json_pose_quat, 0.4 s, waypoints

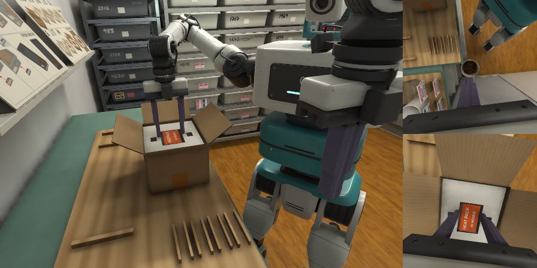R 260 -373 156, 4 5 -100, -78 62 0, 66. L 407 111 254, 0 0 -100, -81 58 0, 0. Base. Camera 737 132 488, -70 -55 -45, -61 79 -3
{"right": {"position": [0.260, -0.373, 0.156], "rotation": [0.028, -0.435, 0.900, 0.015], "gripper": 0.066}, "left": {"position": [0.407, 0.111, 0.254], "rotation": [0.001, 0.457, -0.889, 0.001], "gripper": 0.000}, "base": [0.000, 0.000, 0.000]}

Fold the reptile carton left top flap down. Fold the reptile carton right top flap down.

{"right": {"position": [0.260, -0.373, 0.191], "gripper": 0.026}, "left": {"position": [0.408, 0.112, 0.255]}}
